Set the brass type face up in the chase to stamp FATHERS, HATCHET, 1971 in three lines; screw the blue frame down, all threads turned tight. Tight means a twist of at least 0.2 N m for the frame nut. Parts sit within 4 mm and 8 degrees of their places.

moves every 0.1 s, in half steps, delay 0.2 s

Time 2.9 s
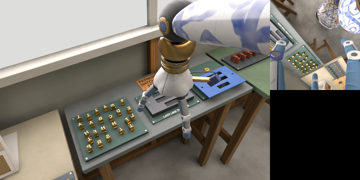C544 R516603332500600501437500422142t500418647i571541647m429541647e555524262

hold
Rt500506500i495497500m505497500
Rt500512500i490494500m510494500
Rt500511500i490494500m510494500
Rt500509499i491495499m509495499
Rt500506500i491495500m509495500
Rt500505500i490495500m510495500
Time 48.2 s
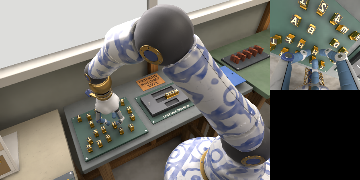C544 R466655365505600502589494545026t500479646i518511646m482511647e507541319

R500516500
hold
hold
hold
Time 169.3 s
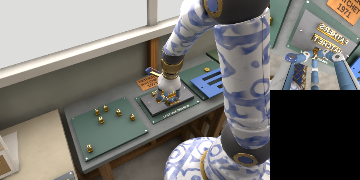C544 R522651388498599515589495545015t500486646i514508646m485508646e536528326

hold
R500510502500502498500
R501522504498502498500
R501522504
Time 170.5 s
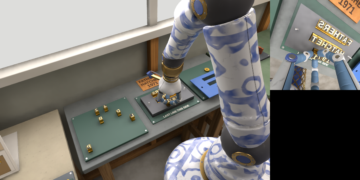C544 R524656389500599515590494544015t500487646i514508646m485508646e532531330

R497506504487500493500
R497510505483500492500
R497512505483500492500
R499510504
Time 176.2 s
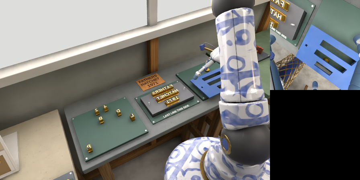C544 R576652418474596487585529544142t500397632i588551634m412551634e555548369

R507522495500500498500t500505504
R507528495t500503501m503498502
R505526497t500509505i488493507m512493507
R500520500t500502501i498499501m502499501e494510511
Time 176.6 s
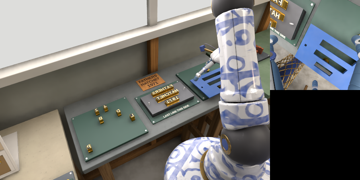C544 R577654418475596487585528544142t500401635i585549636m415549636e555549369

R500516500t500506504i492495505m509495505
R500510500t500497499i505503497m495503497
hold
hold
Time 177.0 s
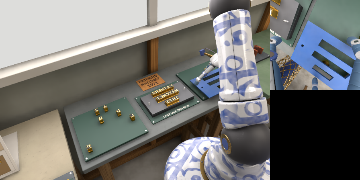C544 R578658418475596487585528544142t500406638i579546639m421546639e554551372

hold
Rt500501501i502501499
R498502500t500505504i498499503m503499503
Ri497498503m503499503
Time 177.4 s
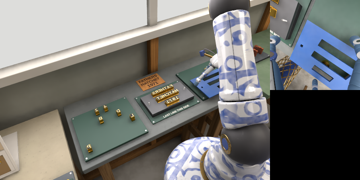C544 R578659418475596487586528544142t500403637i583548637m416548637e555551372

Rt500505504i495497504m503498503
R500500500t500505503i494497504m504497503
Rt500505503i495497504m505497504
Rt500504502i496498503
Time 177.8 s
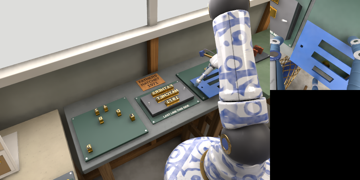C544 R577659417475596487586528544142t500409642i580546640m419547640e554551372

Rt500503502i495497503m504498503
Rt500503501i495497503m505497503
Rt500503501i499500500m501499500
R500500500t500503501m501500500
Rt500502501
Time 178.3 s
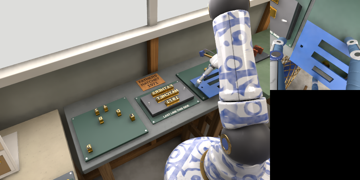C544 R578659418475596487586528544142t500415645i576543644m424544643e554551372

Rm500501500
Rt500502501i500501500
Rt500502501
hold
Rt500501500m501500500
Rt500501500
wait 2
Rt500499500i495497503m504498502
Rt500507502i484490506m515491506
Rt500518504i472483508m527484508
Rt500524504i464480508m535481508
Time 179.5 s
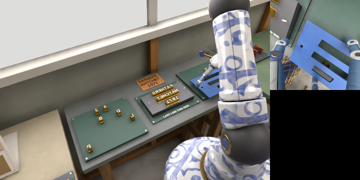C544 R578659418475596487586528544142t500420647i576544644m424544643e555552372

Rt500518503i465484507m535484507
Ri465488506
Rm535490506
hold
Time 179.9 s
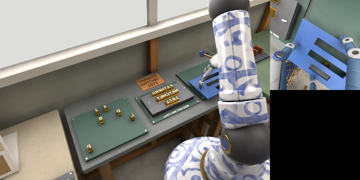C544 R577659418475596487586528544129t500443651i573531646m426532645e555552372

Rt500501500
hold
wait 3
R500496500503500496500
R500494500503500495500
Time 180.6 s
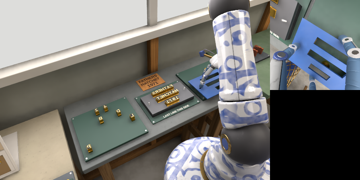C544 R577659418475596487585528544126t500446652i573530646m426531646e555552372

R498490498
R500490498
R500492500
hold
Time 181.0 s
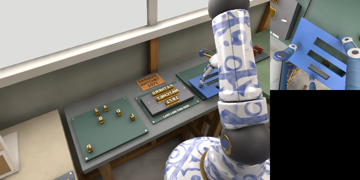C544 R577658417477597488586526544126t500446652i573530646m426530646e554550371

hold
hold
R500482500
R496468499
R479470492
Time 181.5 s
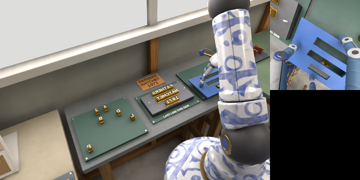C544 R577658418477597488586526544126t500446652i573530646m426530646e554550371

R458482485
R437490479
R426494474500500498500
R420494473
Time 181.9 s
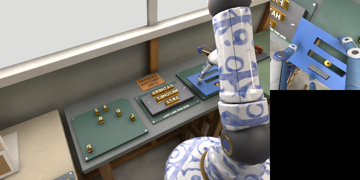C544 R573653416477597489586526544126t500446652i573530646m426530646e551546367

R420496473
R422498473
R422498473
R420496473
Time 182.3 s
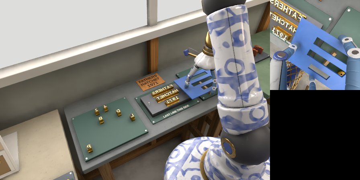C544 R557652411478597489586525544126t500446652i573529646m426530646e544541359

R420498473500500498500
R420498473
R422498473
R422502473
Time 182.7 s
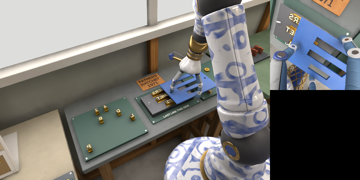C544 R542652406478597489586525544126t500446652i573529646m426530646e538538352

R424506474
R439506479
R458506485
R479504494
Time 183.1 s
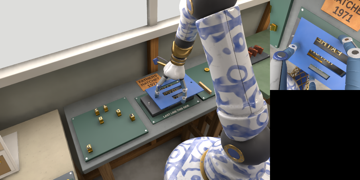C544 R523653399478597489587524544126t500446652i573529646m426530646e533537347

hold
hold
hold
hold
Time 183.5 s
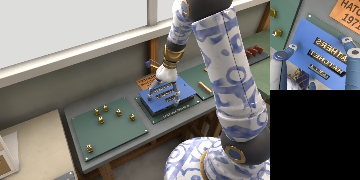C544 R517655397478597489586524544126t500446652i573529646m426530646e531537346

R500500498500502498500
R502502498
R502502498
R502502500
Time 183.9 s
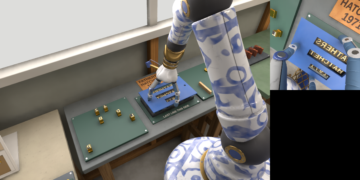C544 R517655397478597489587524543126t500446652i573529646m426530646e531537346

hold
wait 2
R500500500
R498502500
R498502500
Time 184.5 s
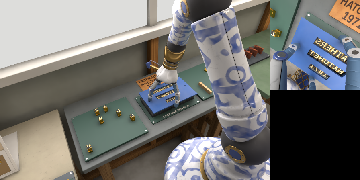C544 R517656397479597489587524543126t500446652i573529646m426530646e531537346

R500502498
R502504498
R500506500
hold
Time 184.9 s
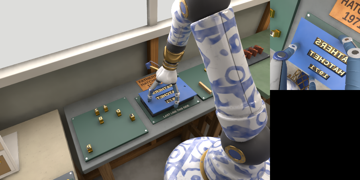C544 R517656397479597489587524543126t500446652i573529646m426530646e531538347

hold
hold
R502502500
R502504500500500500500
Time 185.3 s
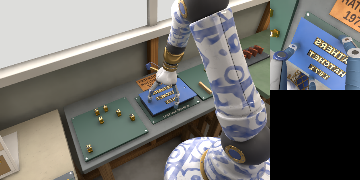C544 R517658397479597489587524543126t500446652i573529646m426530646e530538348

R502506500499500504500
R502506500496500507500
R502506500496500509500
R502504500496500509500
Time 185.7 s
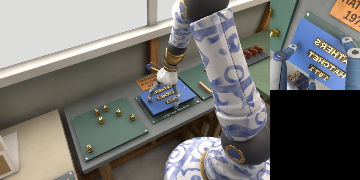C544 R517659397476596488586527543126t500446652i573529646m426530646e531538349

R502504500497500505500
hold
R500500500
hold
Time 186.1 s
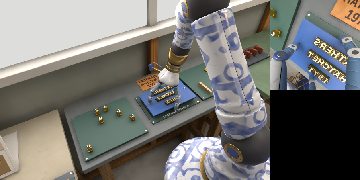C544 R517660397471594485584533542126t500446652i573529646m426530646e533540352

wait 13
Rt500499500i469489506m530489506
Rt500485497i483497504m517497504
Rt500467491i503509497m498509498
Rt500462487i513517491m489516492
Rt500473488i514517489m487516490
Ri510516491m491515491
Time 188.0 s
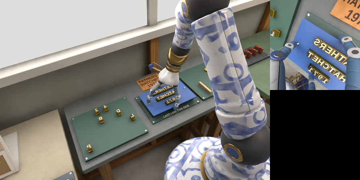C544 R517660397471595485585533542138t500430649i574529646m425530645e533540352

Ri502508496m498508496
Ri499503500m501503500
hold
Ri499499501m501499501
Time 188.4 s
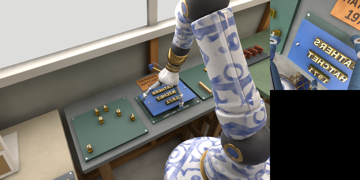C544 R517660397471595485585532542142t500403637i586549636m415549636e532540352

hold
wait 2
R500500500500500502500
hold
hold
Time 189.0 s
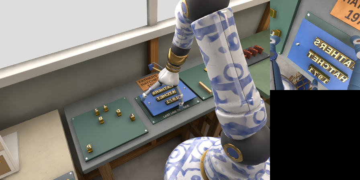C544 R517660397471595485585533542142t500403637i584548637m416548637e532540352

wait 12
R500496500
R500488500
R500482500501500496500
R500480500507500485500
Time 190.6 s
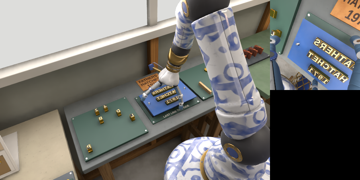C544 R517659397470594485584533542142t500403637i584548637m416548637e533540352

R498480498511500476500
R495478497514500472500
R496478497514500470500
R496478499514500470500
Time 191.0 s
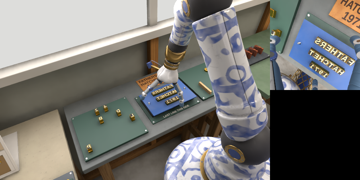C544 R517655397479597490587523543142t500403637i584548637m416548637e531537346

R496482499511500476500
R498490500507500487500
hold
hold
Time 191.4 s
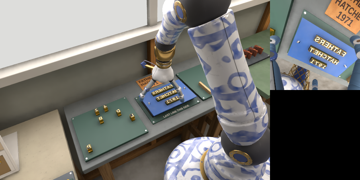C544 R517651397498600499590502544142t500403637i584548637m416548637e526535337

hold
hold
Rt500503503i497498503m503498503
Rt500508506i493496506m507496506
Rt500512508i489494508m511494508
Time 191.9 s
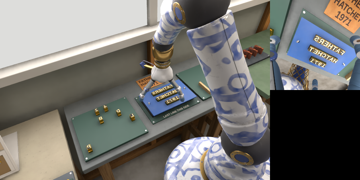C544 R517651397500600500590500544142t500403637i584548637m416548637e526535336

Rt500512506i489494507m510494507
Rt500507504
hold
Rt500501501m502499501
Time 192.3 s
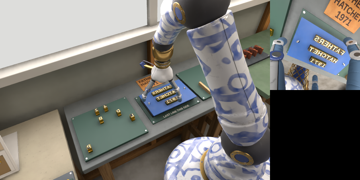C544 R517651397500600500590500544142t500416645i573542645m426542645e526535336

hold
R509500504500494500500t500505500i495497501m505497501
R531500510500478500500t500510500i490494501m509495501
R556500518500462500500t500511500i489494500m510494500
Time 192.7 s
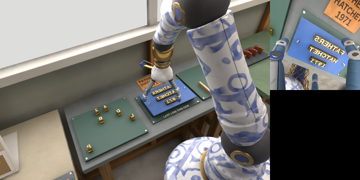C544 R517651397500600500589500545142t500418647i571541646m429541646e526535336

R577498524500448500500t500509499i491495499m509495499
R588498527500438500500t500507499i491495499m509495499
R594500528500434500500t500506500i490494500m510495500
R594500530500434500500t500506500i489494500m510494500
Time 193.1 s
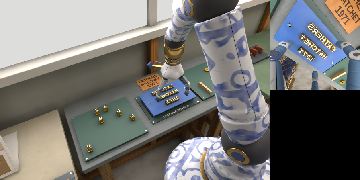C544 R530651401500600500572500570120t500431647i558533647m441534647e531534340

R594500530500434500500t500507500i489494500m511494500
R594498530500434500500t500508500i490494500m510494500
R594498528500434500500t500508500i490494497m510494499
R594500528500434498500t500508500i490494494m510494495
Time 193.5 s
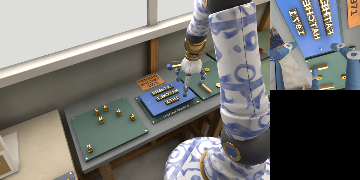C544 R548651407500600500536500593098t500438647i547527646m452528647e541534346

R594500528500434498500t500509500i490494490m510494491
R592506529500434500500t500509500i489493489m511494488
R594518530500434500500t500511496i490494492m510494491
R586532526500440500500t500512492i496498496m509495495
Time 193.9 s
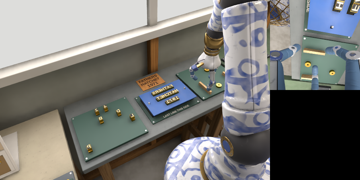C544 R570651414500600500483500598067t500450647i532518638m467519640e551536353

R565538520500452500500t500512488i498499499m503498498
R542534513502468498500t500512490i497499500m503498499
R519518506502486498500t500509494
Rt500503501i498499499m502499499
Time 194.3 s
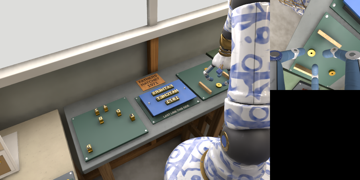C544 R587657419500600499446500584045t500466637i525514633m476514633e561541361

R500500500500500500500t500497503i495497498m506497498
Rt500495501i500499500m501500500
Rt500501498m499500501
Rt500504497
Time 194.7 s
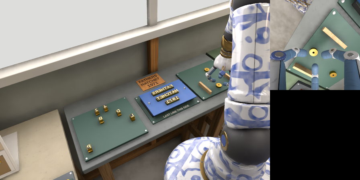C544 R588659419500600500443500582037t500469636i521512632m480512632e563543363

R500504498
R505518497
R505528495t500502500
R503530496t500502500
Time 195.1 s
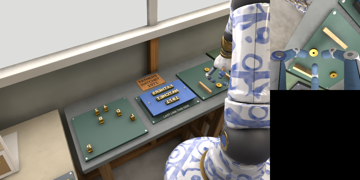C544 R588660419500600500443500582037t500472633i523512633m478512633e563543363

R500524498
R500518500
R500510500
hold
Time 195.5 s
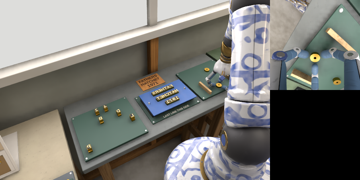C544 R589666418500600500443500582036t500474633i523512633m478512633e564545366

hold
R500500500
hold
Rt500505500i495498500m505498500
hold
Rm505498500
Rt500503500i496497500m505497500
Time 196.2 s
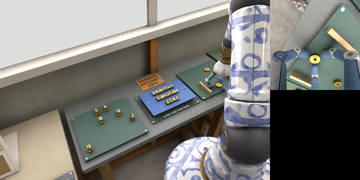C544 R589667418500600500443500582034t500475633i522512633m479512633e565546367

Rt500503500i496497500m504497500
Rt500503500i498499500m500499500
Rt500500499i498499498m502498498
Rt500502497i495497496m506497496
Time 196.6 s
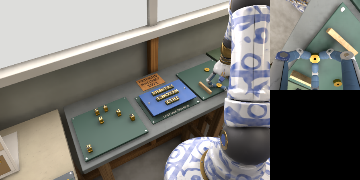C544 R589666418500600500443500582024t500480633i517510633m484510633e565546367

Rt500504496i492496494m509495494
Ri493496496m508496495
R500496500
R500488500t500504498m506497496
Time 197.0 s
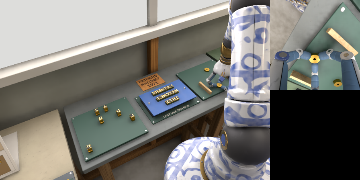C544 R589667418500600500443500582022t500480632i516509632m485508632e565546367

R500474500
R498456500e486482479
R492448500500486500500
R478456497500460500500
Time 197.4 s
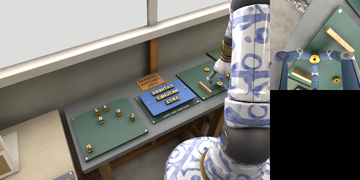C544 R589663418500600500443500582021t500480632i516509632m485508632e564545365

R464464495500432502500
R453468492500408502500
R445474491500396502500
R443484490500392502500
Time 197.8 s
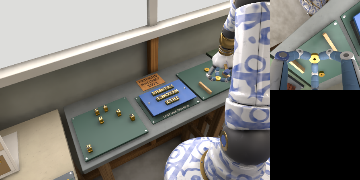C544 R583654418500600500418500557021t500480632i516509632m485508632e563540359

R442490492499390504500
R444496492499392504500
R443500490501394504500
R443500490501392504500
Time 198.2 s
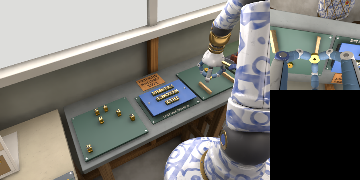C544 R571650416499600499402499481021t500480632i516509632m485508632e563537354

R444498492501392504500
R444500492503392505500
R443500490503392505500
R445500491503394505500i494495496m506497497
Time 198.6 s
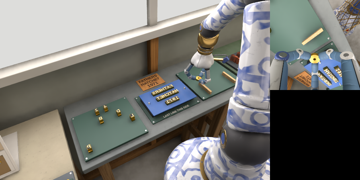C544 R559651414497600498445497417021t500480632i516509632m485508632e564536353

R449500491503404505500e531506507
R460500494501426504500e557514510
R478498497501454504500e557516510
R490498500502480502500e534510505
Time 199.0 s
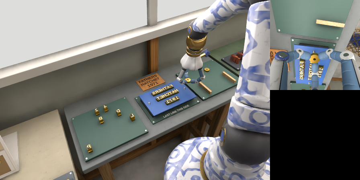C544 R548651412496600498515499401021t500480632i516509632m485508632e567536353

hold
hold
hold
R500520498500500502500e510510512
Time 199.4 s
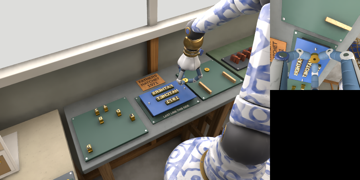C544 R546651412496600498529499404021t500480632i516509632m485508632e574538354

R501540494e520520523
R501542496e520522523
R500528498e515518517
R500516500e512512513
